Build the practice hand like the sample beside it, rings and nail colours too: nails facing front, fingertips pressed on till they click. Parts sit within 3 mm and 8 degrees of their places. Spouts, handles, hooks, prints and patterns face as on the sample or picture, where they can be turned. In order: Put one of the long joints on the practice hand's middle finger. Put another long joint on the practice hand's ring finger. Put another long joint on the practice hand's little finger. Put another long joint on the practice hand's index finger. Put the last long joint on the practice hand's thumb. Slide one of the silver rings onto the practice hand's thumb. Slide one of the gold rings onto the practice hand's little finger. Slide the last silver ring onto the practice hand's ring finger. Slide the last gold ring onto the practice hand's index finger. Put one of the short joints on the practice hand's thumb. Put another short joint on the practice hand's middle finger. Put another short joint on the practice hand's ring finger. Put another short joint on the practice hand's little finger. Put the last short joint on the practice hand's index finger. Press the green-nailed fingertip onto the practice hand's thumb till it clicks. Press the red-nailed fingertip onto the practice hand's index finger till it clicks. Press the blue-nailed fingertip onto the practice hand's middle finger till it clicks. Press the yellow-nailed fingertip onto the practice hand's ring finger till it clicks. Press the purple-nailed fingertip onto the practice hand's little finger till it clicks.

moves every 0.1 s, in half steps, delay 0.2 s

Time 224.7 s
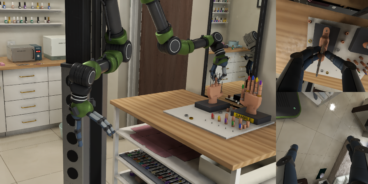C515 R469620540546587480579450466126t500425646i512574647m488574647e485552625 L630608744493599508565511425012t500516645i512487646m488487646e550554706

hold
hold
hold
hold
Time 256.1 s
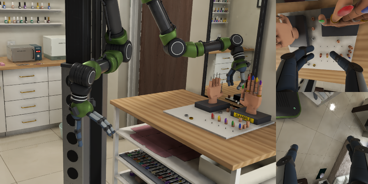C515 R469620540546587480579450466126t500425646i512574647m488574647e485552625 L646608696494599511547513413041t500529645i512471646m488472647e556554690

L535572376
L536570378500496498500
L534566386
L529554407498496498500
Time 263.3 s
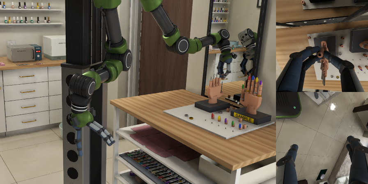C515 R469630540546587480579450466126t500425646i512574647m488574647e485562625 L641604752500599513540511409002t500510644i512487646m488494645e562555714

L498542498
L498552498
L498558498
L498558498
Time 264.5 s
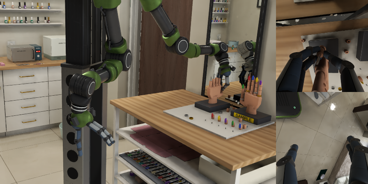C515 R469630540546587480579450466126t500425646i512574647m488574647e485562625 L641623752501599513540512409002t500510644i512487646m488494645e562555714

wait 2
Lt500491497i500512495m500503499
Lt500506503i500495503m500485505
Lt500532507i500471506m500467508
Lt500554504i500454505m500440503
Lt500548501i500449498m500452499
Lt500532496m500470496
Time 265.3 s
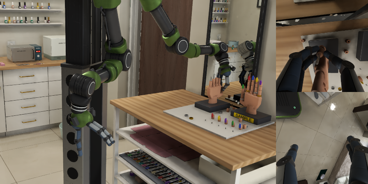C515 R469630540546587480579450466126t500425646i512574647m488574647e485562625 L641623751501599513540512409039t500528650i512472651m488473652e562555714

Lt500519494i500480494m500482494
Lt500511496i500491497m500489496
hold
L494490499t500493499i500507499m500506499
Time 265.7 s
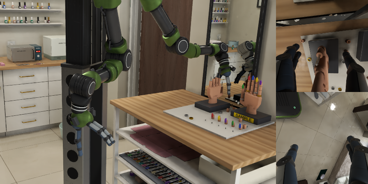C515 R469630540546587480579450466126t500425646i512574647m488574647e485562625 L642623752501599513540512409125t500572647i512429648m488430648e562555714

L492476497498502498500t500488500i500512500m500512500
L476460486494504497500t500489500i500511500m500511500
L453446471490508497500t500489499i500511499m500511499
L425450452488510497500t500489500i500511500m500511500
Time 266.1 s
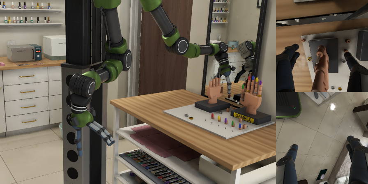C515 R469630540546587480579450466126t500425646i512574647m488574647e485562625 L641621751501599513540511409112t500565646i512436647m488436647e561556713

L403464434488512497500t500489500i500511500m500511500
L391484421490512497500t500488500i500512500m500512500
L387500415490514499500t500489496i500511496m500512495
L386516413490514501500t500489492i500511492m500512491
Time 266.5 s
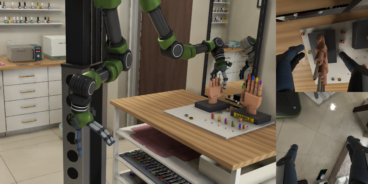C515 R469630540546587480579450466126t500425646i512574647m488574647e485562625 L630614744504600507535505406086t500552646i512449647m488449647e549564707

L388526413490514501500t500487485i500513485m500513485
L392536413492514501500t500488487i500512487m500511488
L394542412492514501500t500496499i500501500m500501500
L398548410494516501500t500489496i500507498m500507497
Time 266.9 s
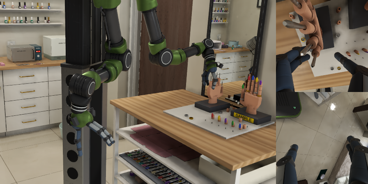C515 R469630540546587480580450466126t500425646i512574647m488574647e485562625 L613617730505600501528500404053t500536635i512466636m488467635e533572696

L400554412494516503500t500499499i500499500m500498500
L403560414496518502500t500491494i500507495m500507496
L407568415496518502500t500502498i500501497m500500498
L413574419496520502500
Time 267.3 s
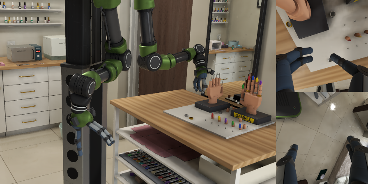C515 R469630540546587480579450466126t500425646i512574647m488574647e485562625 L598625716504600498520497402041t500528631i512470633m488471632e519575686

L422580426498522504500
L437578440500522504500i500499500
L457568458500520504500
L475548476500516502500
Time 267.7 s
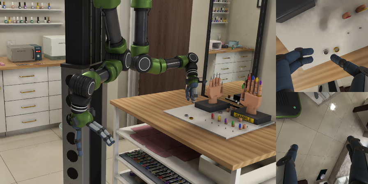C515 R469630540546587480579450466126t500425646i512574647m488574647e485562625 L585636704502600496509496400040t500529629i512472630m488472630e507575679

L489528489
hold
hold
hold
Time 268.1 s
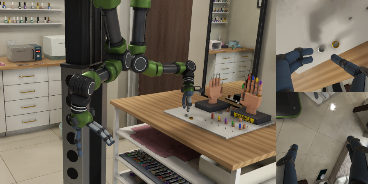C515 R469630540546587480579450466126t500425646i512574647m488574647e485562625 L581644699501600496501496400041t500530629i512472630m488471630e506574678

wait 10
L500500500
hold
hold
hold
L498516498t500496500i500504500m500504500
L496532498i500505500m500505500
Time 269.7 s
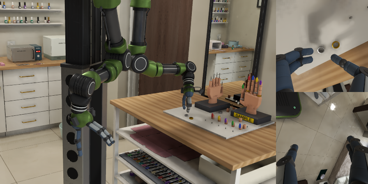C515 R469630540546587480579450466126t500425646i512574647m488574647e485562625 L581645699500600496501496400041t500530629i512472630m488471630e506574678

L496544498500500502500t500496500
L496544500t500496500i500505500m500505500
L498536500t500496500i500505500m500505500
L498524500t500496500i500505500m500505500
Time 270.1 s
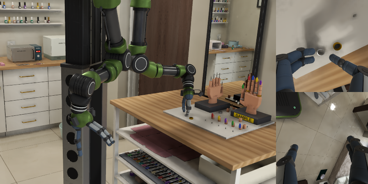C515 R469630540546587480579450466126t500425646i512574647m488574647e485562625 L580651699500600496501496400030t500524629i512478630m488477630e507575679

Lt500496500i500505500m500505500
L498504500t500496500i500505500m500505500
Lt500496500m500505500
Lt500496500i500505500m500505500
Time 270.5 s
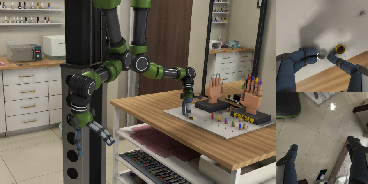C515 R469630540546586480579450466126t500425646i512574647m488574647e485562625 L581653699500600496501496400021t500521629i512483630m488482630e508575679

Lt500496500i500505500m500505500
Lt500496500m500505500
Lt500499500i500500499m500500499
Li500500499m500500499
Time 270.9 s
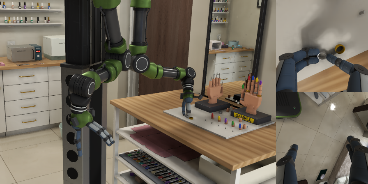C515 R469630540546586480579450466126t500425646i512574647m488574647e485562625 L580653699500600496501496400015t500519629i512486631m488487631e508575679

hold
L498502502
L498492502
L500480502502500500500
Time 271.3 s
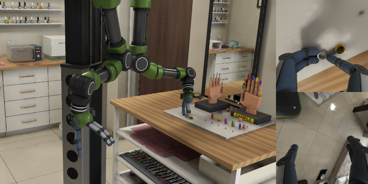C515 R469630540546587480579450466126t500425646i512574647m488574647e485562625 L580653699500600496501496400016t500519629i512486630m488486630e508575679

L506460501508498499500
L518440502514498501500
L543420510520496500500
L570408517524496500500
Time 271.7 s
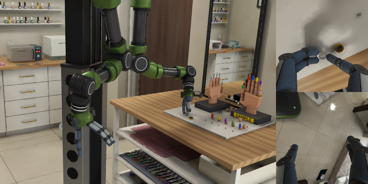C515 R469630540546587480579450466126t500425646i512574647m488574647e485562625 L582647700500600501501501400016t500519629i512485630m488486630e506575679

L595404526524496500500
L608406531520496500500
L614410536516496500500
L615412540514496501500
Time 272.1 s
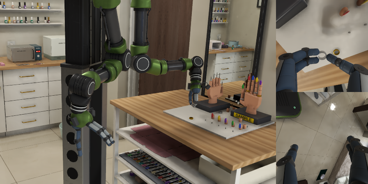C515 R469630540546586480579450466126t500425646i512574647m488574647e485562625 L596632704499599513504513401016t500519629i512485630m488486630e514575682

L615416546512496501500
L616418550512496501500
L614420557510496499500
L613422563510498499500
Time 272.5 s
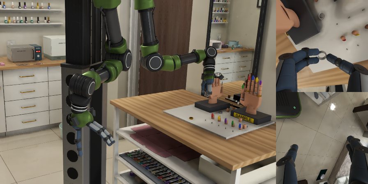C515 R469630540546587480579450466126t500425646i512574647m488574647e485562625 L612621711498598519505519402016t500519629i512485630m488486630e531573689

L610424569508498499500
L605426578508498499500
L598430588506496499500
L589438597504496500500
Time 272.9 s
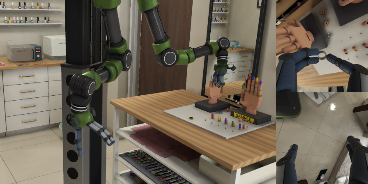C515 R469630540546587480579450466126t500425646i512574647m488574647e485562625 L630610722498597523507523403016t500519629i512485630m488486630e550566696

L570452613500494500500
L549472622498494498500
L518506619494492499500
L493538603492492497500
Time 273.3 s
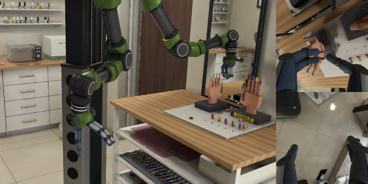C515 R469630540546587480579450466126t500425646i512574647m488574647e485562625 L643602741497597524510524403016t500519629i512485630m488486630e565555706

L481556572492494497500
L482556542492496497500
L490538517496498498500
hold
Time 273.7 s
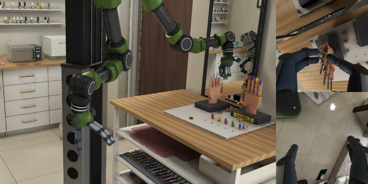C515 R469630540546586480579450466126t500425646i512574647m488574647e485562625 L642609752497598519513519403016t500519629i512485630m488486630e567551714

hold
hold
hold
hold
